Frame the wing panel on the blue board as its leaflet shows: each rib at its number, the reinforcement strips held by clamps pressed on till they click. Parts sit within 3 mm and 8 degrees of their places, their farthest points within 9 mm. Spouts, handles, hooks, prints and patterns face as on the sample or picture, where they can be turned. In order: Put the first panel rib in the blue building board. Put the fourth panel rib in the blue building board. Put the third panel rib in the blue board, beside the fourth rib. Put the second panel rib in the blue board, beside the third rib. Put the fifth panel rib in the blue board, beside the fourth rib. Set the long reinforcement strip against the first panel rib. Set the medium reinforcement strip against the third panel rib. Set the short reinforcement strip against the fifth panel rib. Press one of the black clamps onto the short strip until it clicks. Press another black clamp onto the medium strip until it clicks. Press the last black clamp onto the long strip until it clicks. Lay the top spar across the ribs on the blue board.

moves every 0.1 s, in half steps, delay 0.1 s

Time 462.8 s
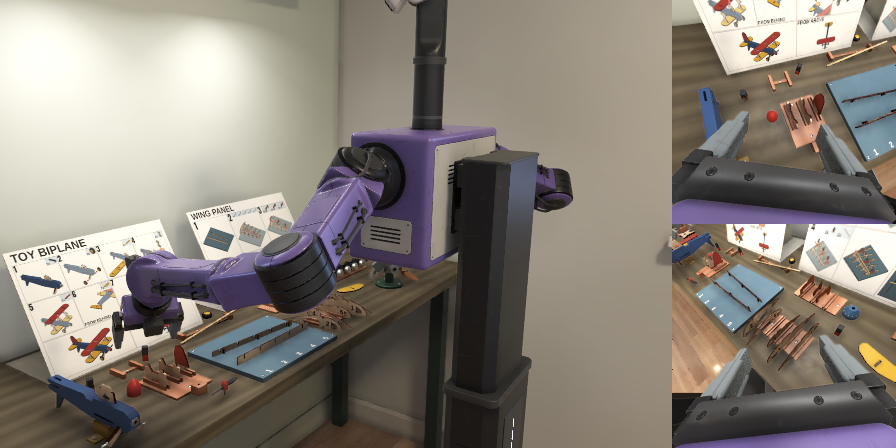C513 R521622659426564479473500596094e638565643 L405622532470576557589500547094e485562449

R489506500501510497460
R479512501501522496460
R469516503502530493466
R462522505501538491500
R456526507501540491500
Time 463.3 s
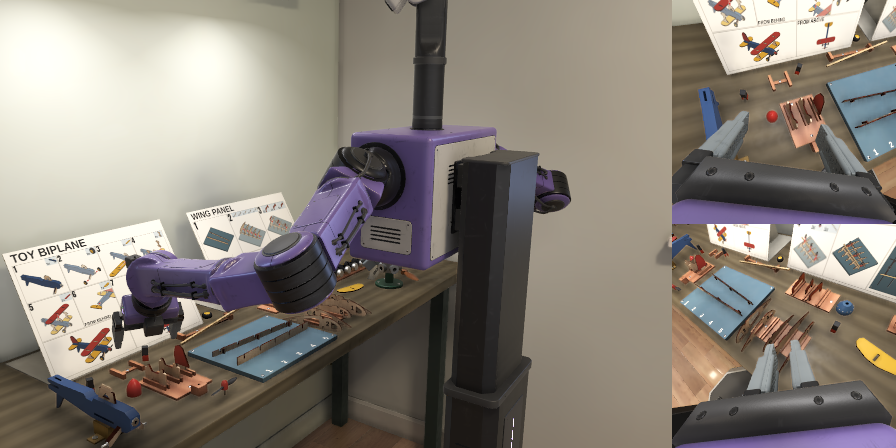C513 R517624659426567489485500599021e637567644 L405622532470576557588500547094e485562449

R454528508502542493500
R453526506500542494500e461574491
R456522501499544492500e455570493
R459518498499544492500e451566499
R461514493499544492500e446564498
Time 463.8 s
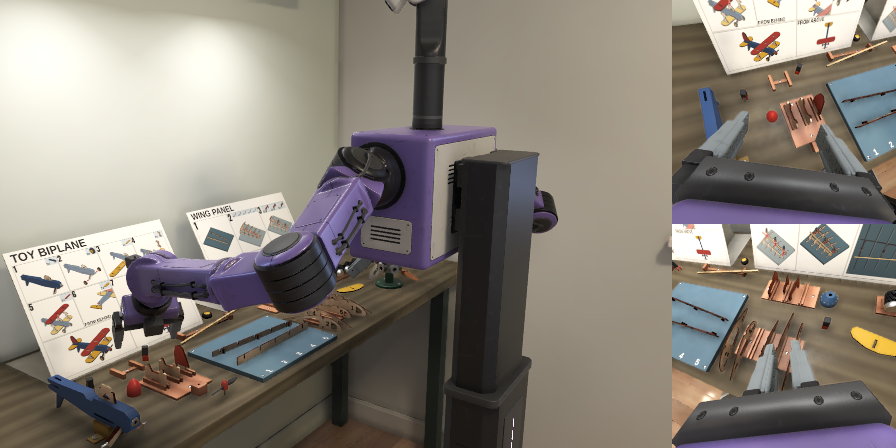C513 R508630660430571511516501599021e630581643 L405622532470576557588500547094e485562449

R462510490499542492500e443562501
R465512491499542492500e436558506
R466518495497542492500e435552508
R471526497497538492500e438542511
R478532499498532494500e449530512
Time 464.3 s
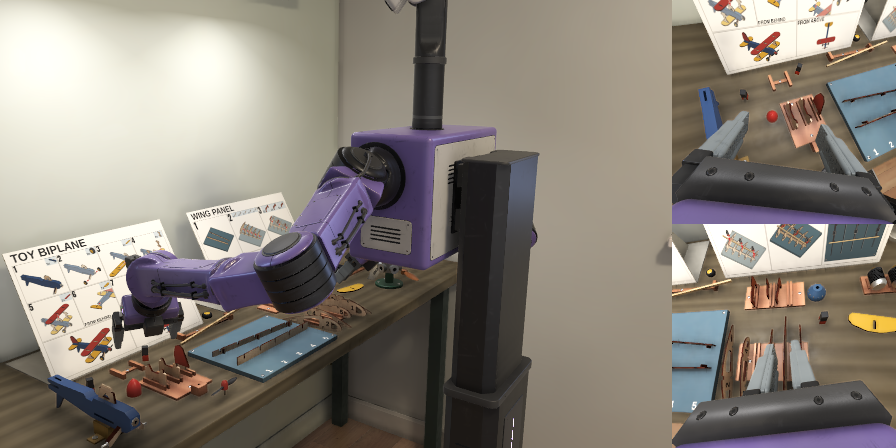C513 R500633659441575530546500589021e617594644 L405622532470576557588500547094e485562449

R487538500499520496500e466514518
R496540499e483500525
R500528500e495494521
R502516499
R500506500
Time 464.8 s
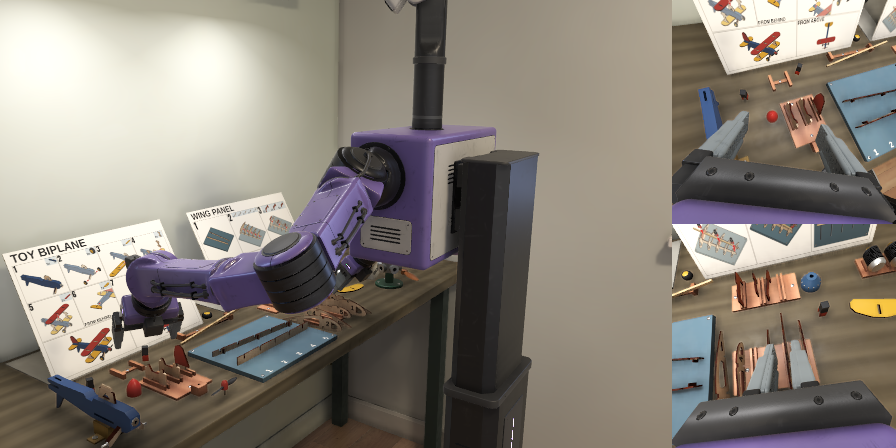C513 R498640659447577536556500583021e610597648 L405623532470576557588500547094e485562449

R500502500
hold
hold
R500506500
R500516500
R500528500e498498505
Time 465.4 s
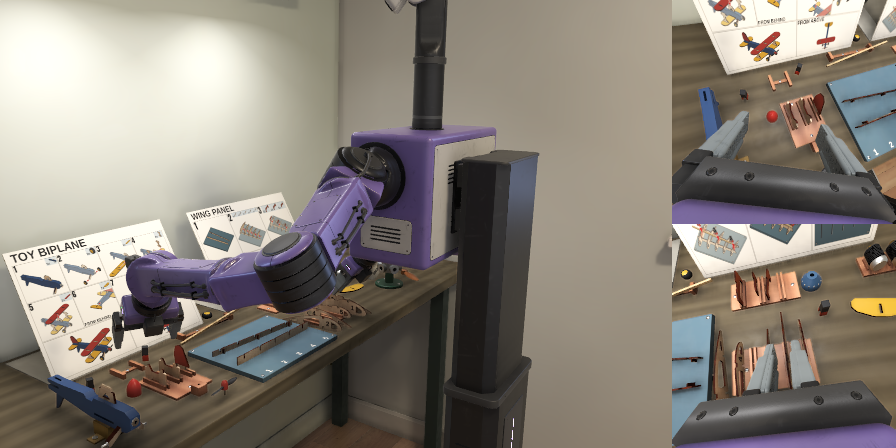C513 R498641659447577536556500583021e610597648 L405622532470576557588500547094e485562449

R500534500e495492517
R500536500e497494514
R500534500
R500524500
hold
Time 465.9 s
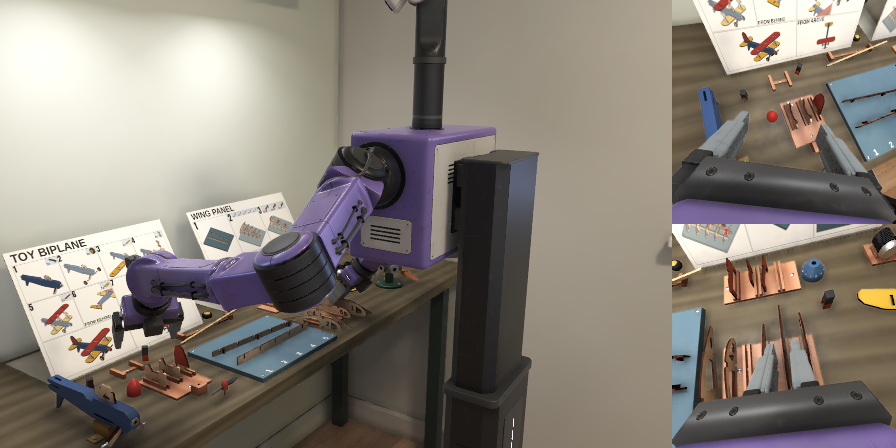C513 R498648659447577536556500583021e610596649 L405622532470576557588500547094e485562449

hold
hold
R500500500500500500479
hold
hold
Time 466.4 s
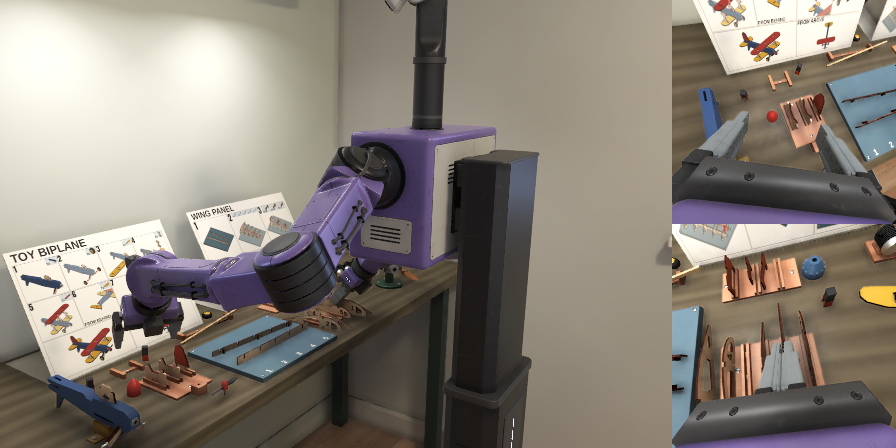C513 R498649659447577536556500583002e609597649 L405622532470576557588500547094e485562449

hold
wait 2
Re499496509
Re494488525
Re491480541
R500494500
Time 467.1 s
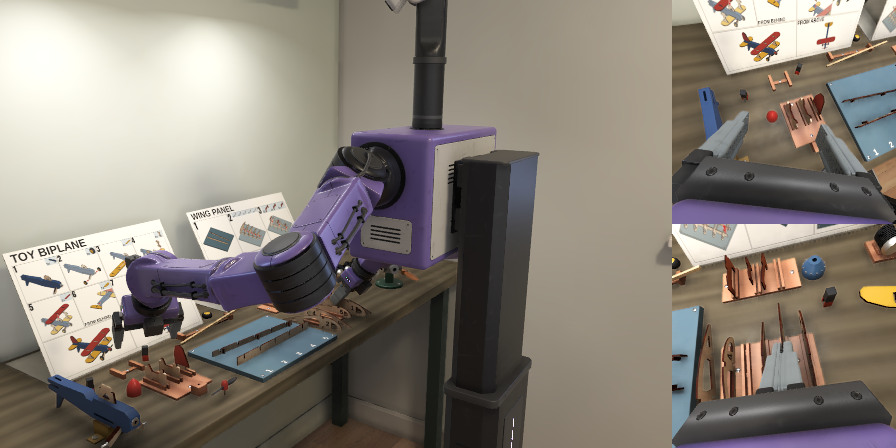C513 R498649659447577536556500583002e609596650 L405622532470576557589500547094e485562449

R500484500
R500466500
R500444500e503492509
R508430512500490500500e519470523
R522426532500470500500e540420554
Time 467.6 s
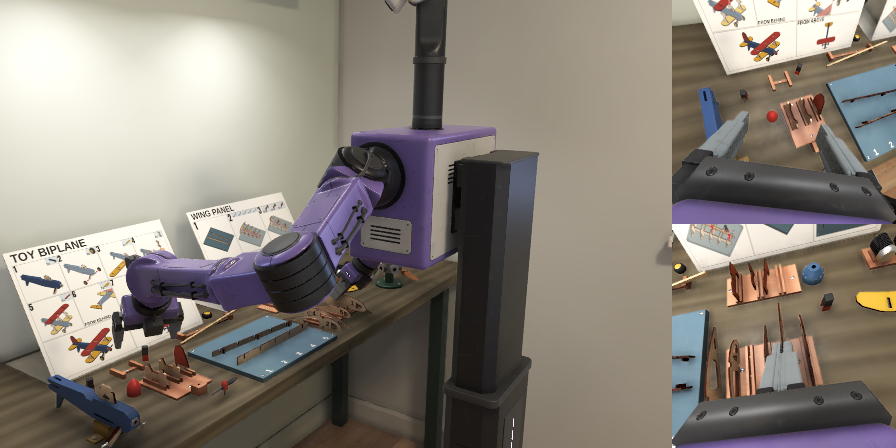C513 R498644659447577536556500583002e608593656 L405622532470576557588500547094e485562449

R531434544500458500500e548378576
R527446541500456500500
R522456532500462500500
R520462527500468500500
R517464524500470500500
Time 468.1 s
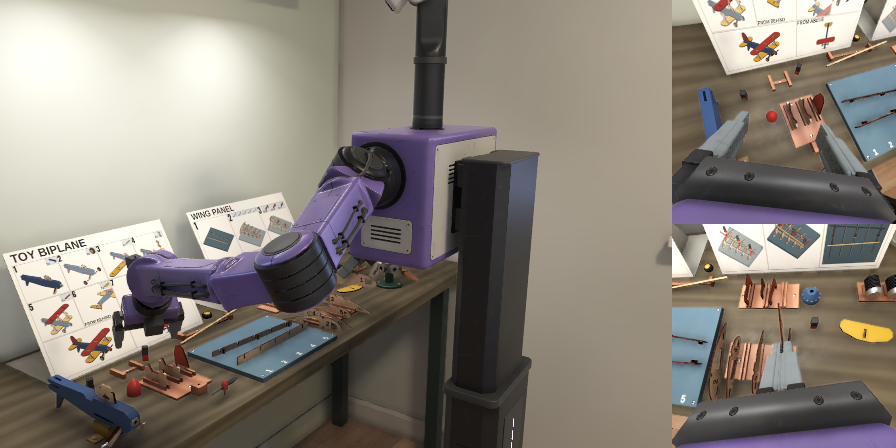C513 R503631666440577522534500594002e617571669 L405622532470576557589500547094e485562449

R504462505500468500500
R489460487500470500500
R477468470500480500500
R471484468500494500500e414398563
R470496464500502500500e375376572
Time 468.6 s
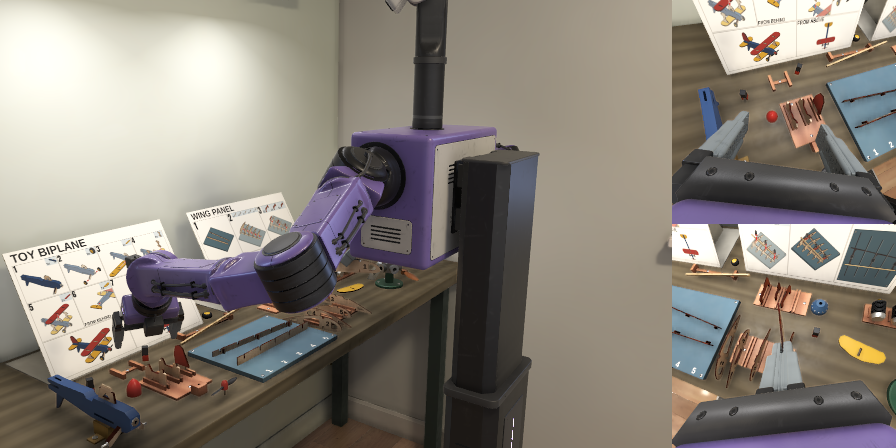C513 R503623666437577508513500599002e616553676 L405622532470576557589500547094e485562449

R469504462500506500500e368392560
R465506451500506500500e379440541
R453506434500510500500
R440506415500512500500 L502498499
R426508399499514503500
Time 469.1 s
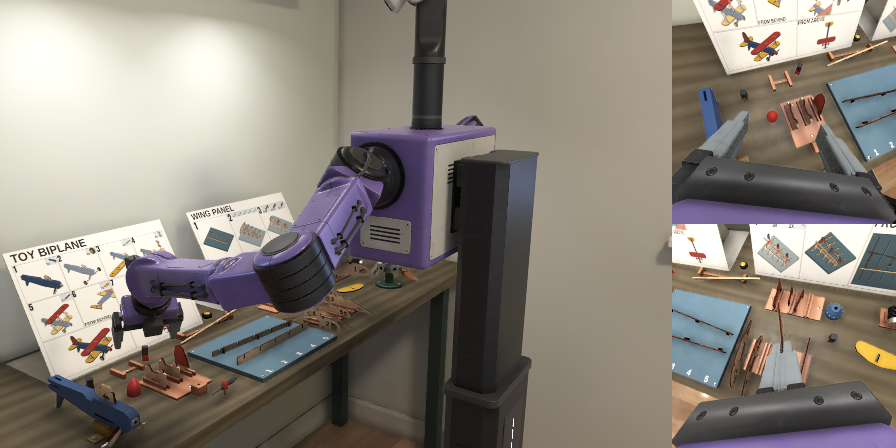C513 R496623657437577511516499599002e589534688 L405622532470576557588500547094e485562449

R421508392499516503500
R421508392499516503500
R424506393498516501500
R426508393498516501500
R426508393500516500500
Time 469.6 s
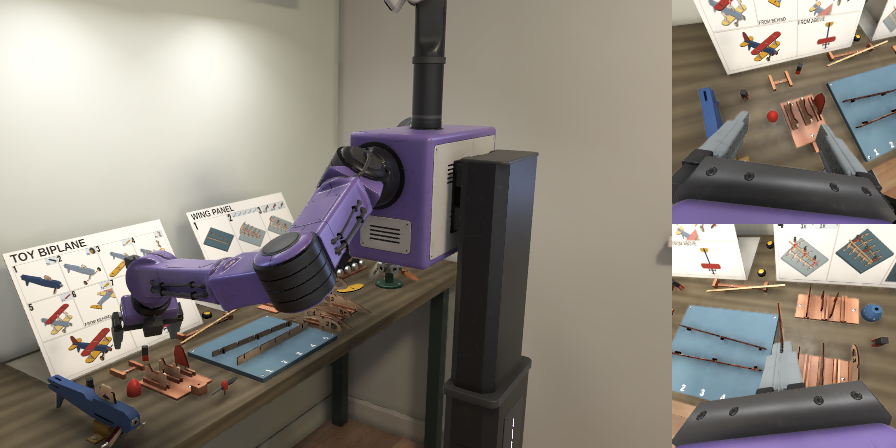C513 R481625638438577517527500596002e549536686 L405623532470576557588500547094e485562449

R426508393500516500500
R424508393500516500500
R426508395498516501500
R426508395498514501500
R426508395500514500500
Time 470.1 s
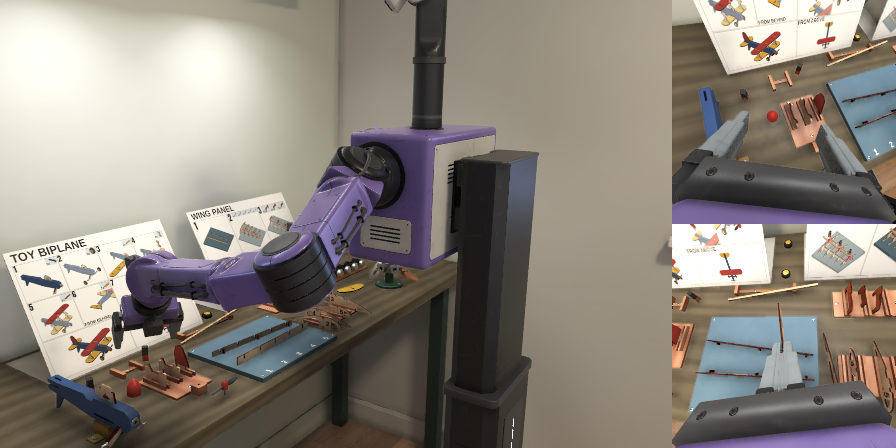C513 R463627613441577526540500592002e521543667 L405623532470576557588500547094e485562449

R424508395500516500500
R424508395501516502500
R427508397501516502500
R431512403500514500500
R437520414498512501500
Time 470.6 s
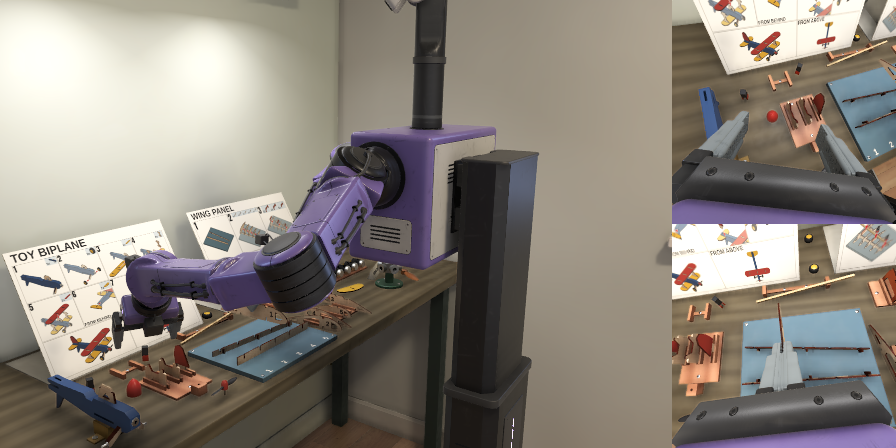C513 R447629591445577533551499586002e506551643 L405622532470576557588500547094e485562449

R455536440498508501500
R473550465e505556447
R487552488e510554473
R496546499501500502500e513552489
R499532504e512538498
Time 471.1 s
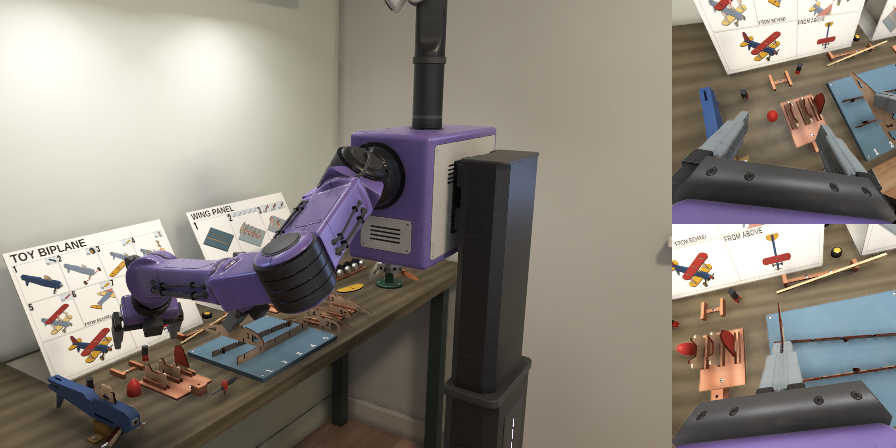C513 R438637578447577536556500583002e504561625 L405622531470576557588500547094e485562449

Re509526501
hold
hold
hold
R500500500
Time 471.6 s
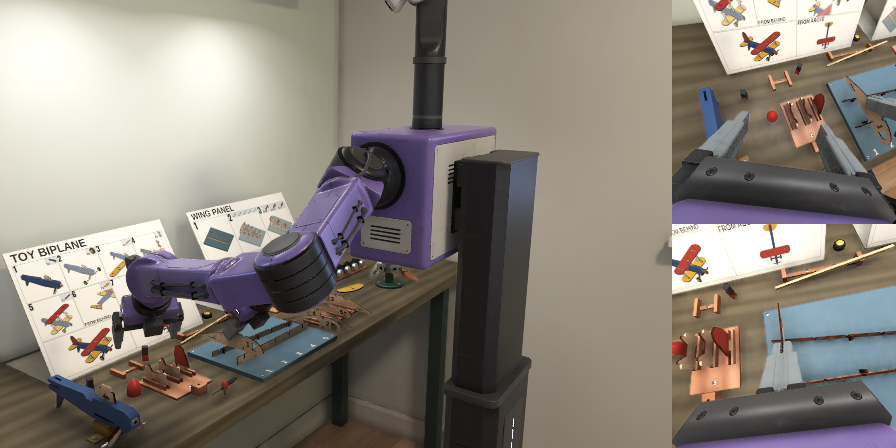C513 R437641578447577536556500583002e506566625 L405622532470576557588500547094e485562449

Re510524505
Re520546508
Re529562509
Re533564503
R501504502e532556499
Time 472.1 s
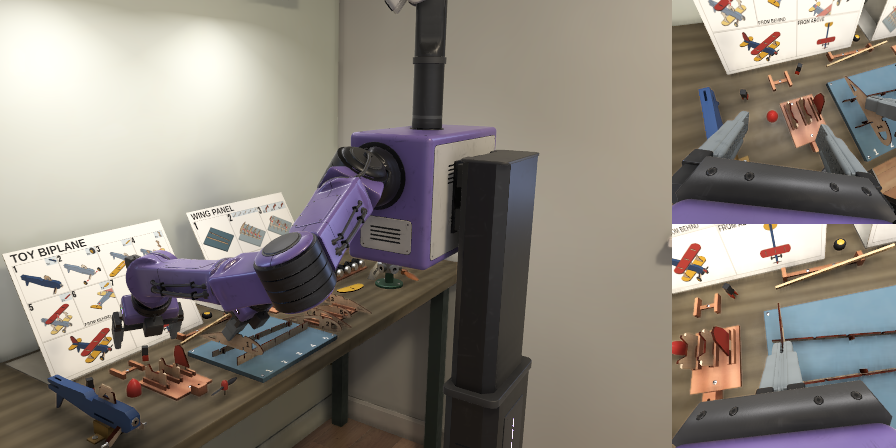C513 R437641578447577536556500583002e509572626 L405622532470576557589500547094e485562449

R499510498e523540494
R499518498
R499524496
R501526497500498500500
R502528499
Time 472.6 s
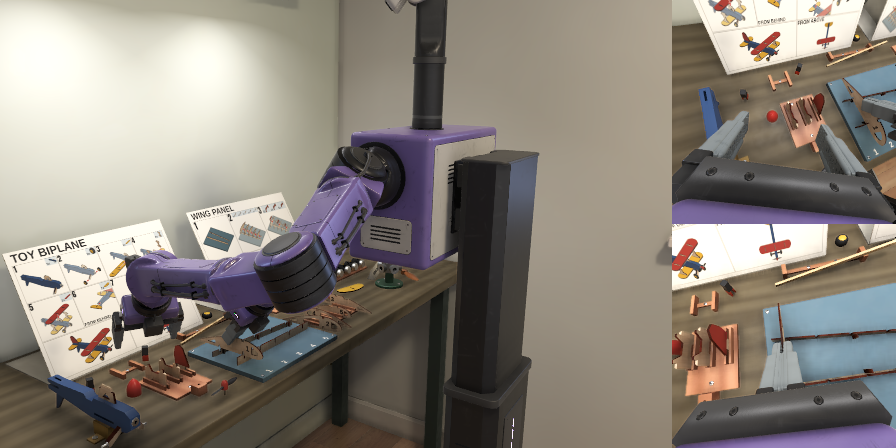C513 R437644577447577536556500583002e513580625 L405622532470576557588500547094e485562449

R502524499
R500516500
hold
R500502500
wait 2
R500502500500500500518
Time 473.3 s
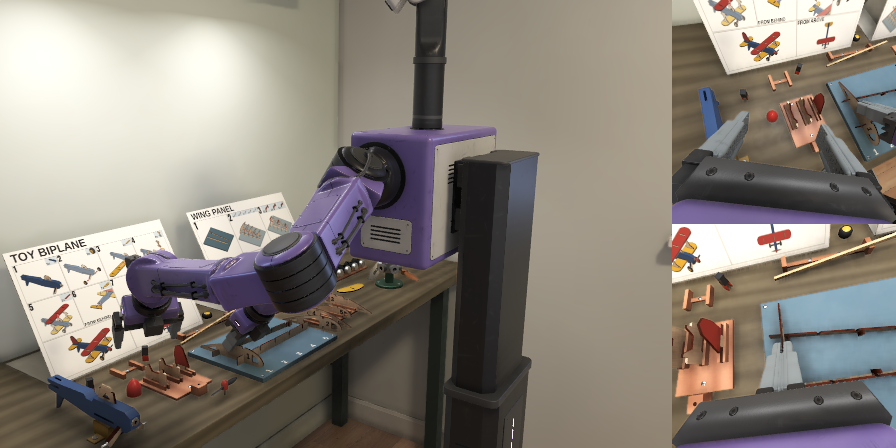C513 R437648577447577536556500583002e514582623 L405622532470576557588500547094e485562449

hold
hold
hold
R501494502
R501486502
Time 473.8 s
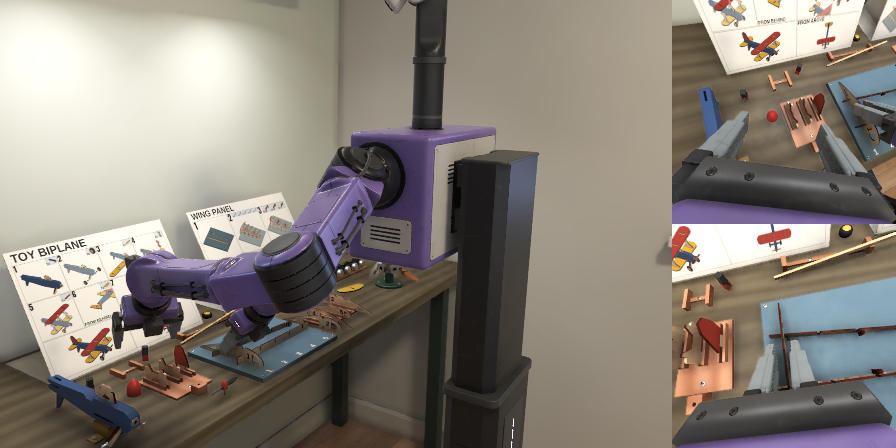C513 R437648577447577536556500583020e514582623 L405622532470576557588500547094e485562449

R501468502500500500504
R500444500
R509432514500498500500
R531436540500496500500
R554454568500494500500
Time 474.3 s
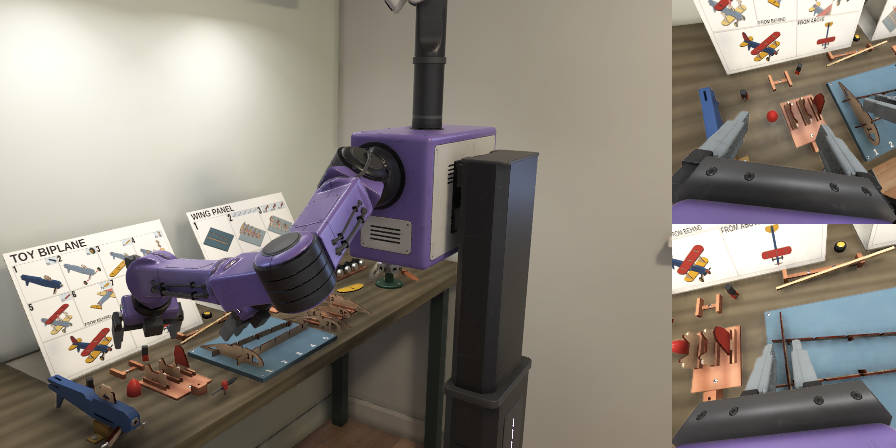C513 R438639578446577535555500584024e512579627 L405622531470576557588500547094e485562449

R570476590500494500500
R576492600500494500500
R579500603502494499500e557492618
R581502601502494499500
R581502601502494499500
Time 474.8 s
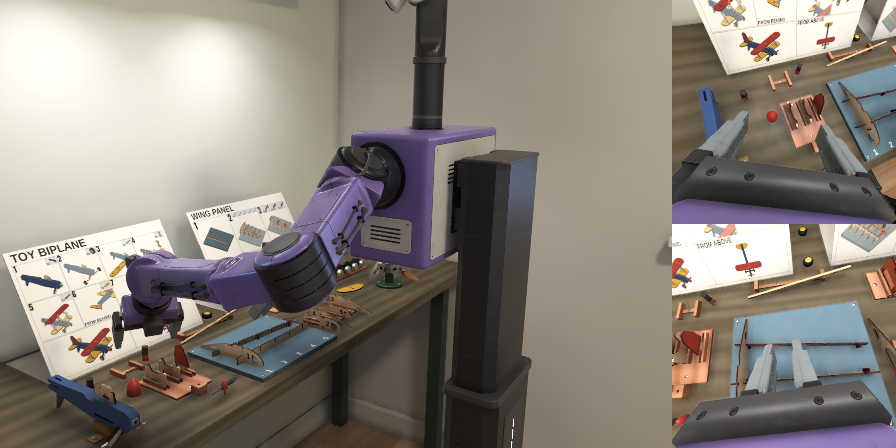C513 R453634597444576532550500586024e519575651 L405622532470576557589500547094e485562449

R581502601500494500500
R581502603500494500500
R581504603
R581504601501496497500
R573510593502496499500e611482567
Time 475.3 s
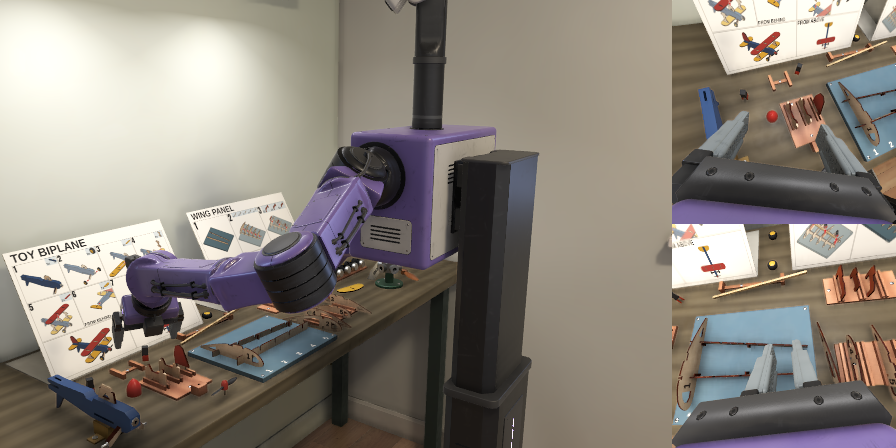C513 R469634616443576530547501588024e537571673 L405622532470576557589500547094e485562449

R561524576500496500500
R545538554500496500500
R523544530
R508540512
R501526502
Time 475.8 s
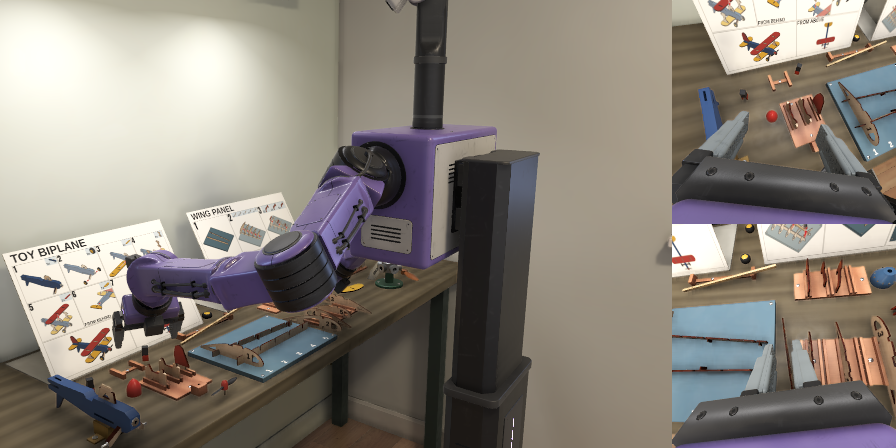C513 R481641632442576528544500590024e556569682 L405622532470576557588500547094e485562449

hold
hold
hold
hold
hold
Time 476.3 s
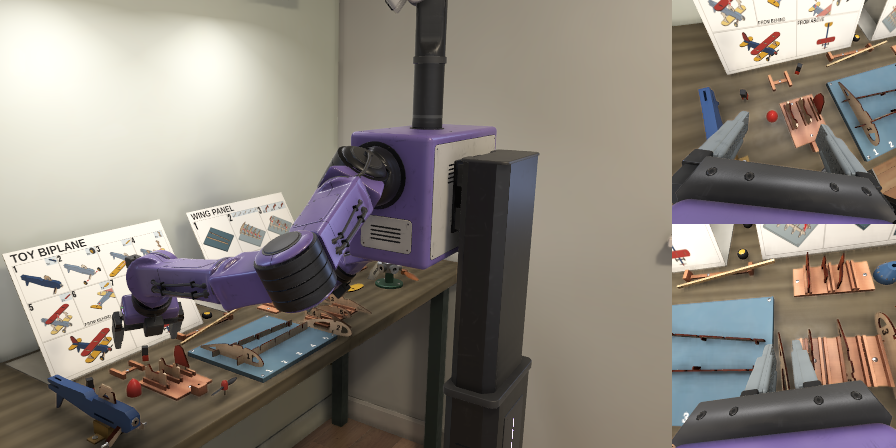C513 R481643632442576528544500590024e556571682 L405622532470576557589500547094e485562449

hold
R500500500
hold
R501490502
R501478502
R506464506498500494500
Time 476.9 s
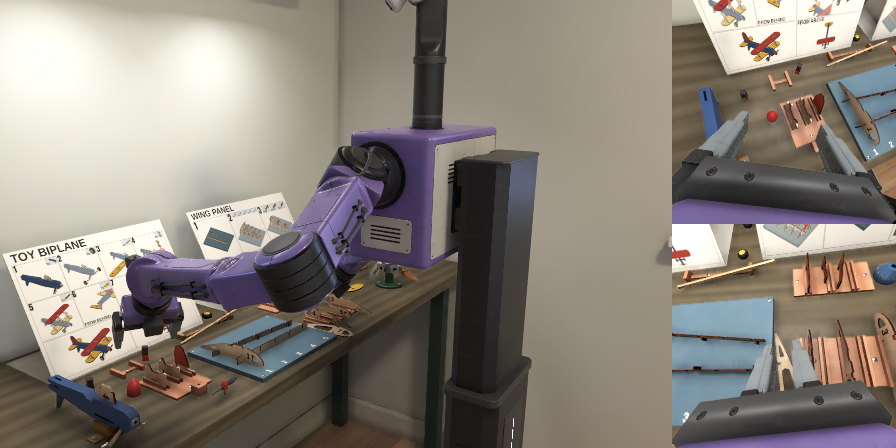C513 R481642632442576528544500590024e556570682 L405622532470576557588500547094e485562449

R514458510494502489500
R519466510490506478500
R520480508484508467500
R520494508480508461500
R522500507477508459500
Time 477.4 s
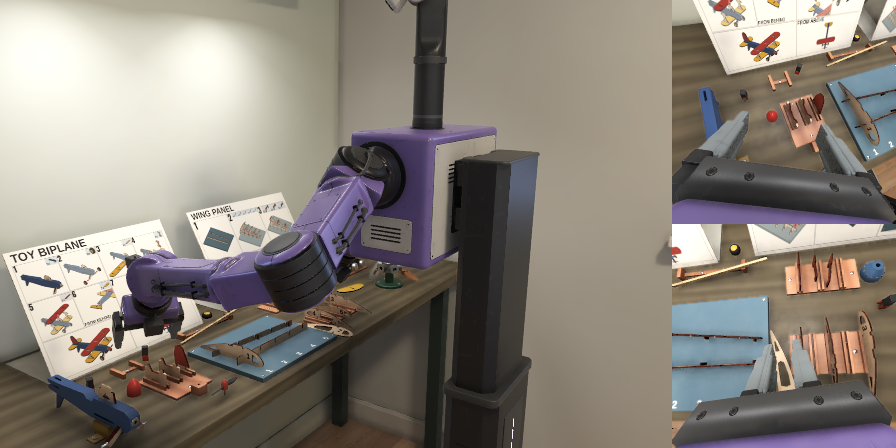C513 R484636633454585525547500588024e557565684 L405622532470576557588500547094e485562449

R524502508477508459500
R527504510477510459500
R527504510476510457500
R526508508475510460500e500500500
R524516506476508464500e499506498
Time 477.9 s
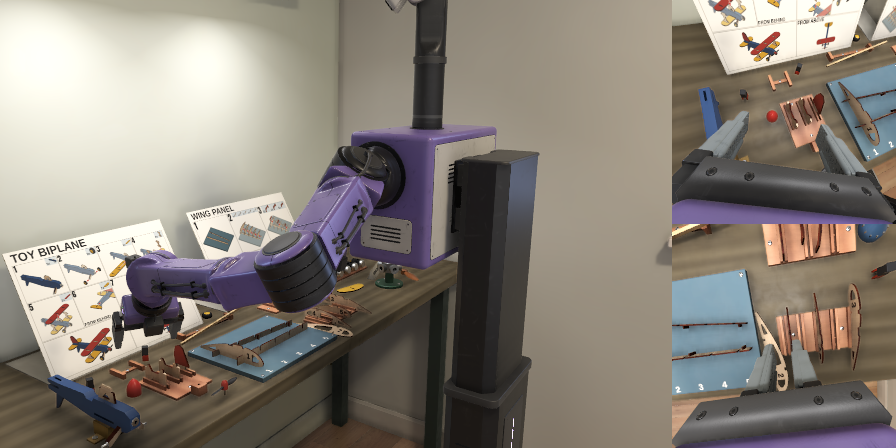C513 R489637635483598511552500585024e557561686 L405622532470576557588500547094e485562449

R521526505481506471500e501514496
R515538505489504481500
R508544504494502489500
R504536501
R500520500
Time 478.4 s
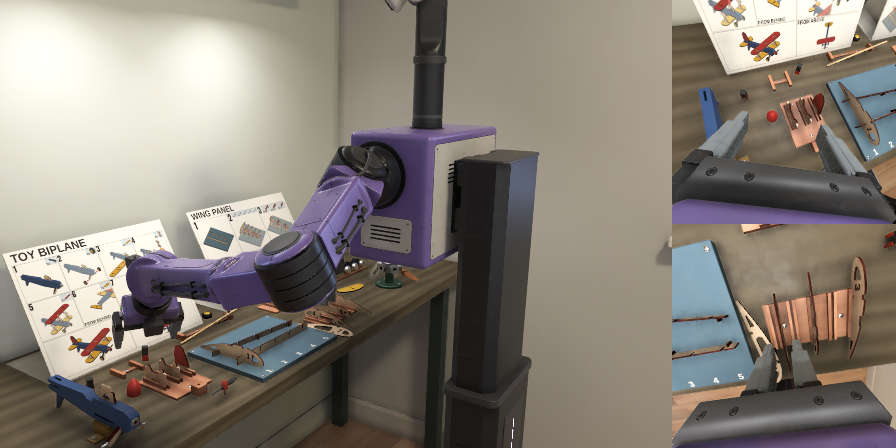C513 R493643636500600500556500583024e557564685 L405622532470576557588500547094e485561449

R500508500
hold
hold
hold
R500506500
R499512498
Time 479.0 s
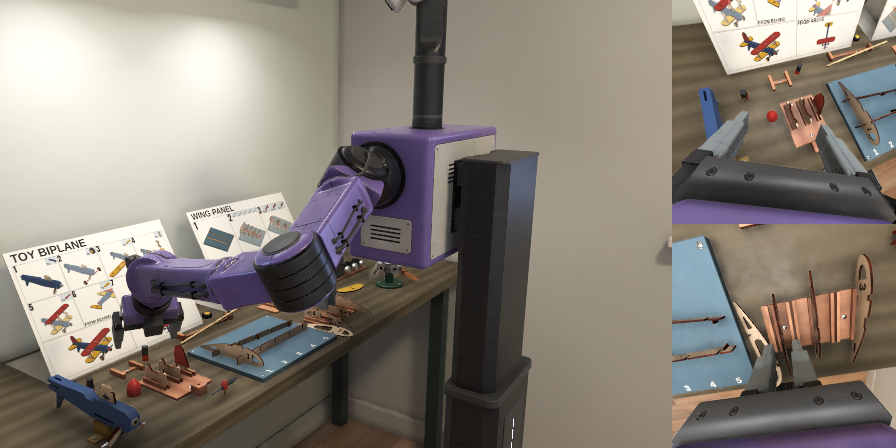C513 R493645636500600500555500583024e557565684 L405622532470576557588500547094e485561449

R501522497
R499528498
R502532499
R502528499
R500520500
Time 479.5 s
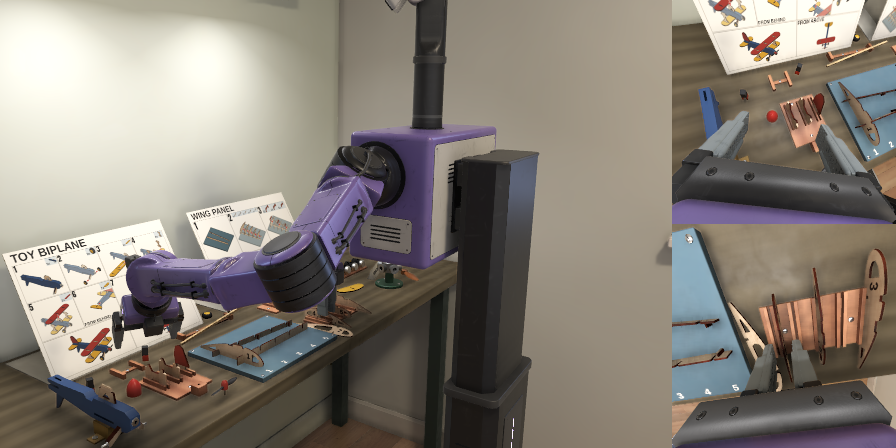C513 R493650636501600500556500583024e556567683 L405622532470576557588500547094e485561449

R499510498501500502476
hold
R500500500
hold
R500498500
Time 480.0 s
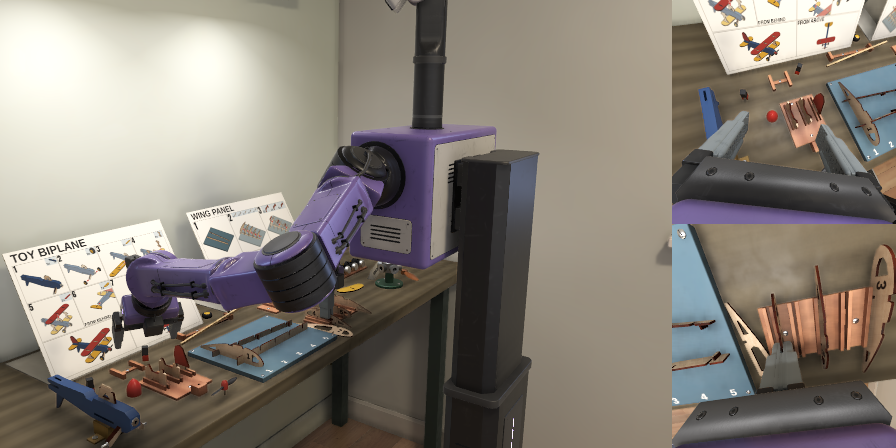C513 R493652636500600500556500583002e556568683 L405622532470576557588500547094e485561449

R500488500
R500474500
R500452500500498500500
R500434500500492500500
R500432500499466498500
R500440500499436498500
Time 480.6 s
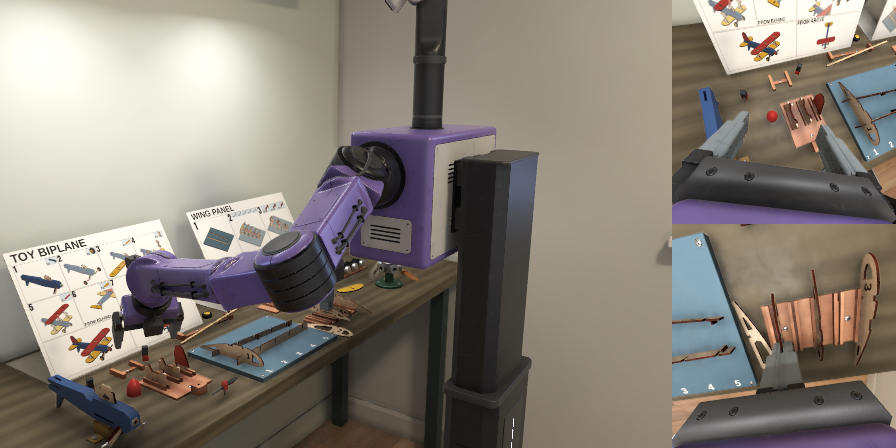C513 R492645636499600500554500584002e557565684 L405622532470576557588500547094e485561449

R497454497499410498500e491462510
R493464492500400500500
R486472486500396500500
R477478476500394500500
R467486467499394498500
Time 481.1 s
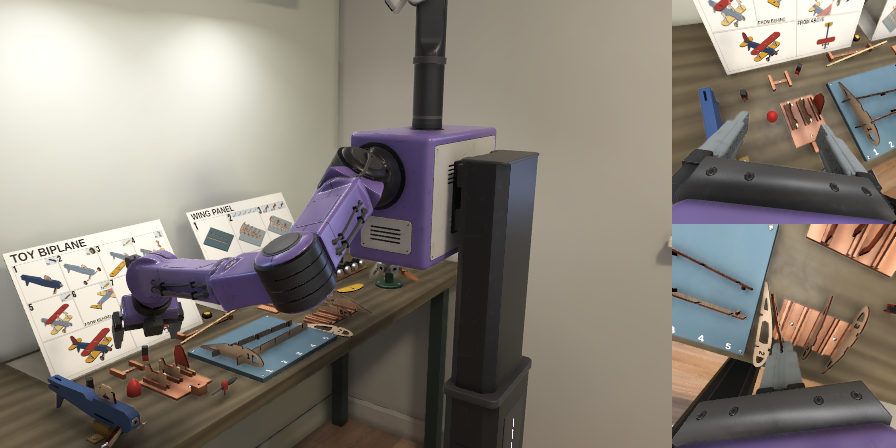C513 R491635635500600500497500600002e554556686 L405622532470576557589500547094e485562449

R459492462499394498500
R455496459500396500500e438484475
R458498460500396500500
R458498460500394500500
R461498461500394500500
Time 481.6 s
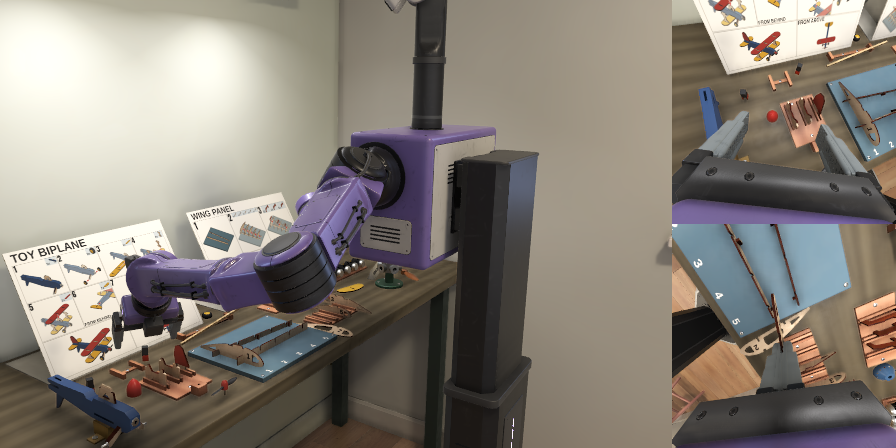C513 R483633627500600500428500569002e541551682 L405622532470576557588500547094e485562449

R461500461500394500500
R461500461498394501500
R459500462498394501500e451484464
R458498460498396501500e452488462
R457500458500396500500e450490456
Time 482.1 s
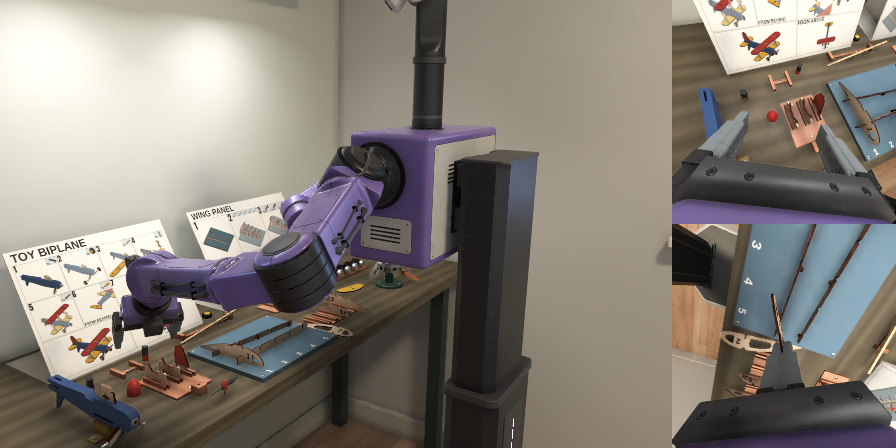C513 R475633619500600500400500497002e529547675 L405622532470576557588500547094e485562449

R457504458500396500500e452492454
R463508462500398500500e460492459
R468514469500406500500e468498465
R477526478500430500500
R485540486500456500500
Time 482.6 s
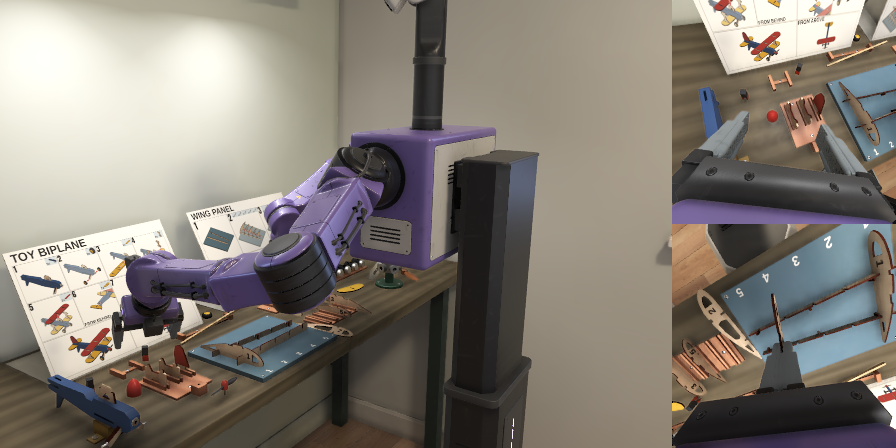C513 R466634610500600500429500429002e519545666 L405622532470576557588500547094e485562448

R493548492
R499546496
R500532500
R500518500
hold
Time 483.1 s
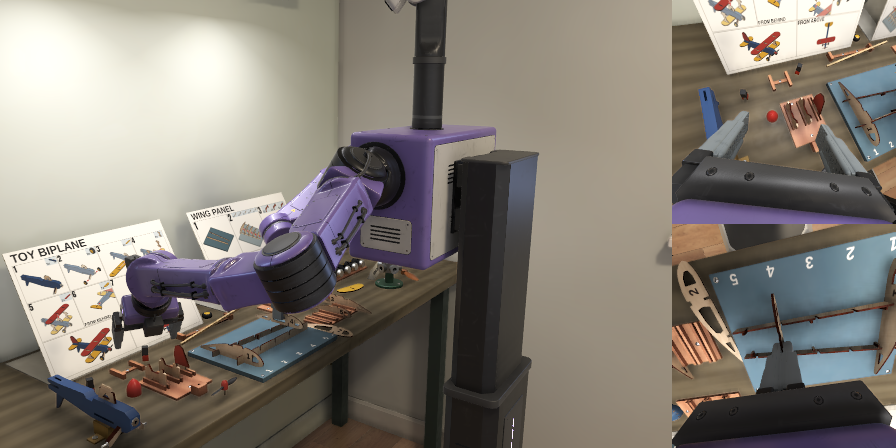C513 R464643608501600500444500417002e517550662 L405622532470576557588500547094e485562449

hold
hold
R500506500
R500514500
R502522499
R502526499
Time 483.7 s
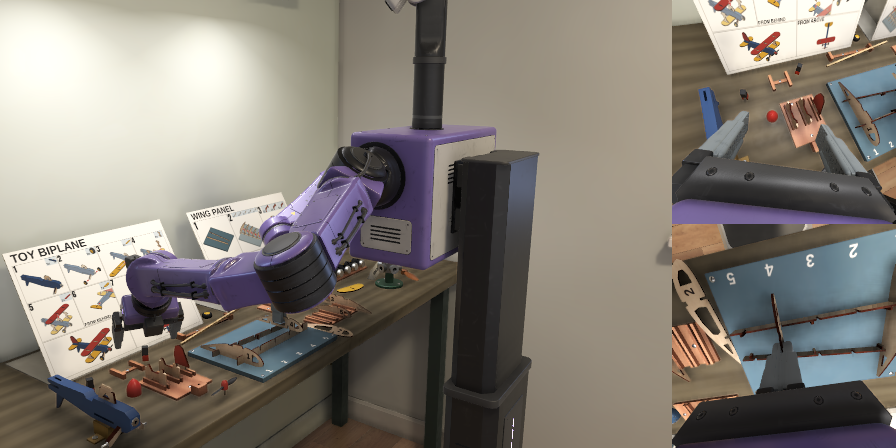C513 R464645609500600500444500417002e517551661 L405622532470576557588500547094e485562449

R500528500
R500526500
R500520500
hold
hold
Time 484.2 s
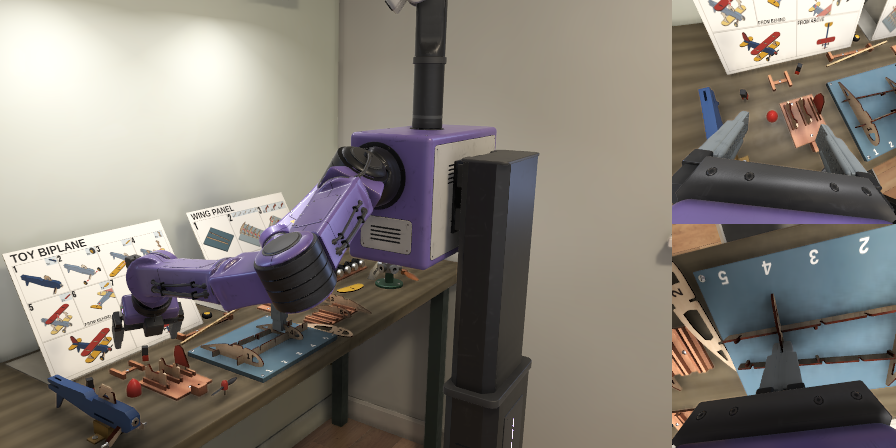C513 R464650608500600500444500417002e516554660 L405622532470576557588500547094e485562449

hold
R500500500500500500518
hold
hold
hold
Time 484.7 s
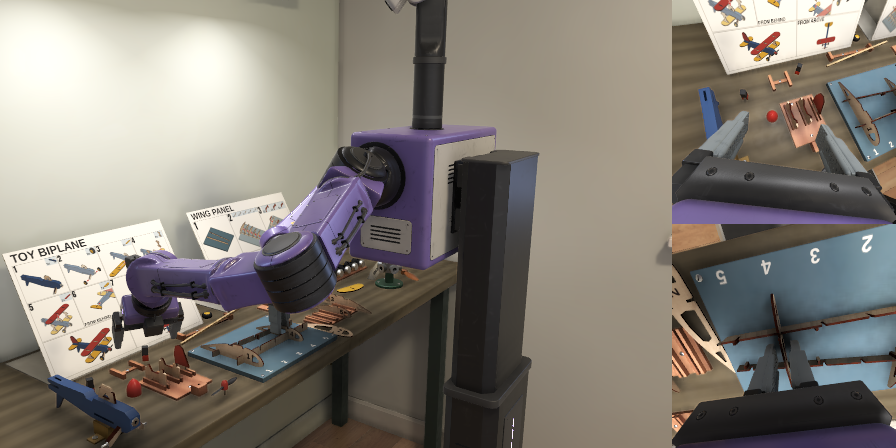C513 R464651608500600500444500417020e516554660 L405622532470576557588500547094e485562449

R500498500
R500490500
R500478500498500501504
R500454500
R504436505
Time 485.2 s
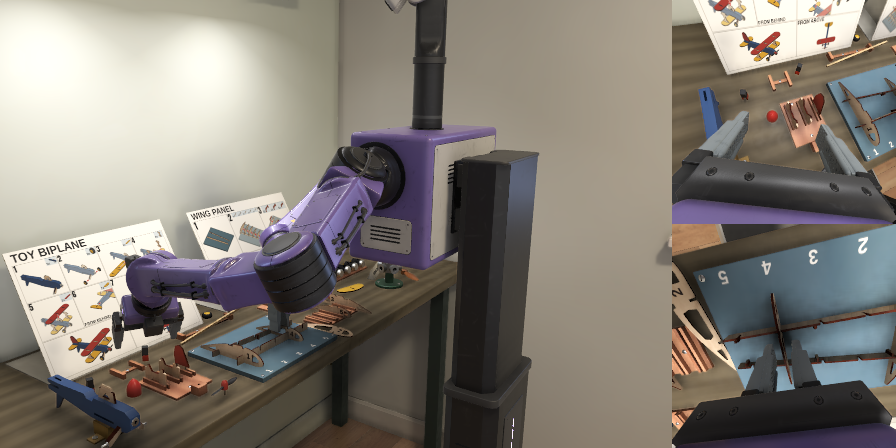C513 R464649608500600500444500417024e516554660 L405622532470576557588500547094e485562449

R520430527
R540440554
R560462578
R572482593
R578496600
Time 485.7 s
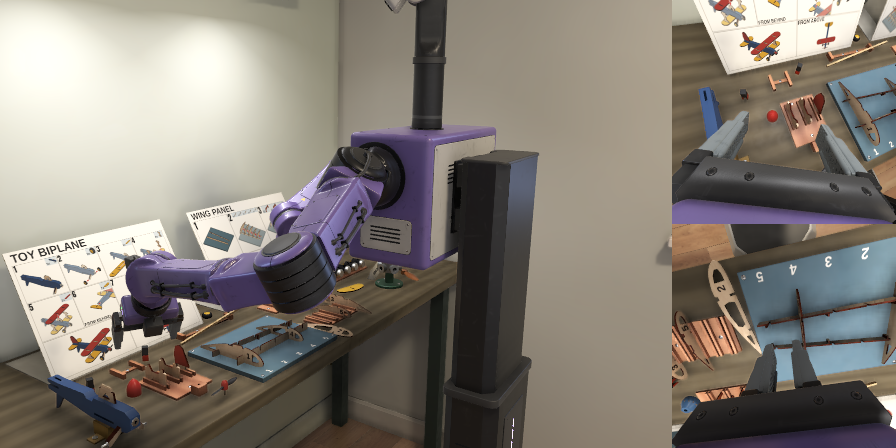C513 R471637617499600500444499417024e523544669 L405622531470576557589500547094e485562449

R579500601e592484567
R579502601e598488561
R577500602
R579502601
R577500602
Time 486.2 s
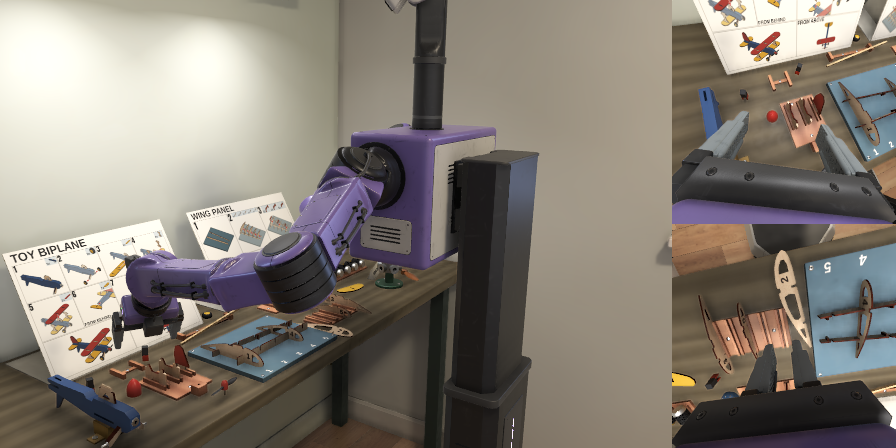C513 R487636639499600499444499417024e543540683 L405622532470576557589500547094e485562449

R578502600
R576504598
R566516585
R552530568
R530540542
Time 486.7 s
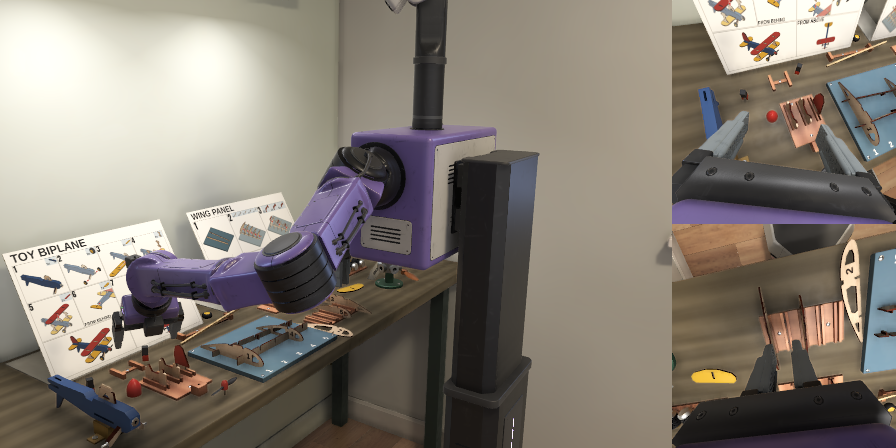C513 R503638659499600499444499417024e566537690 L405622532470576557589500547094e485562449

R514542521e507522502
R504530505
R500518500
hold
hold
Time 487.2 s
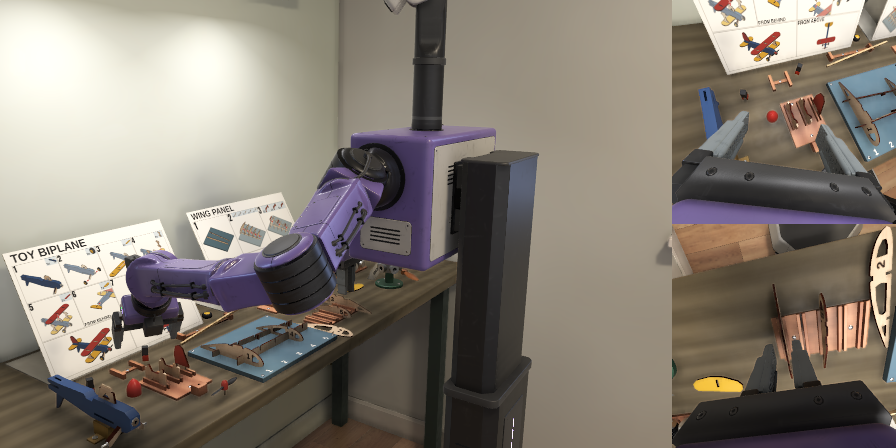C513 R506644663500600499444500417024e569541690 L405622532470576557588500547094e485562448

hold
hold
R500506500
R500512500
R500524500500498500500
R499530498
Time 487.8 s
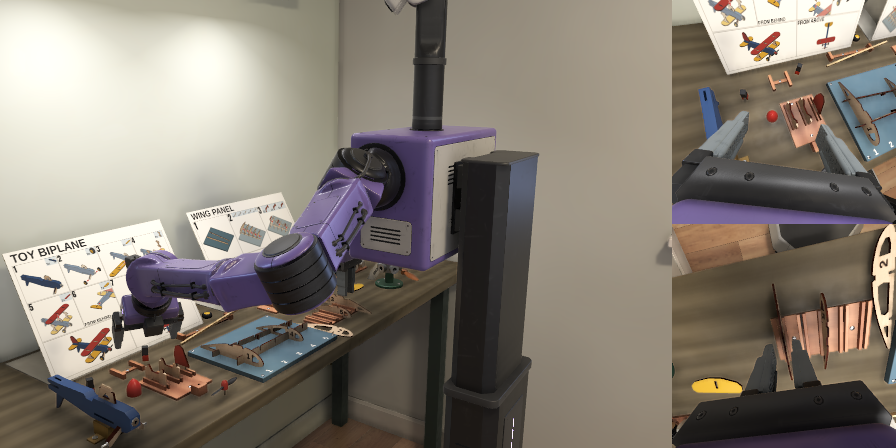C513 R506646663500600500444500417024e568541690 L405622532470576557588500547094e485562448

R499532498
R499530498
R500520500
R502510499500500500476
hold
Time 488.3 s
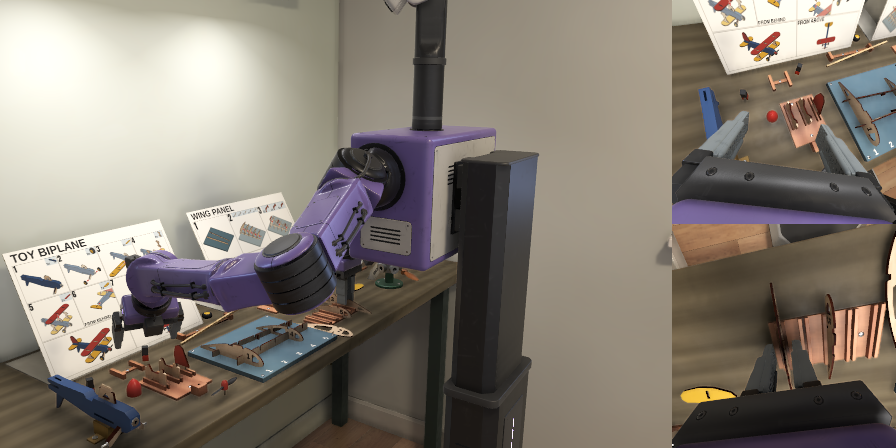C513 R505652663500600500445500417024e565544690 L405622532470576557588500547094e485562448

hold
hold
hold
R500488500
R500474500
R500450500500502500500
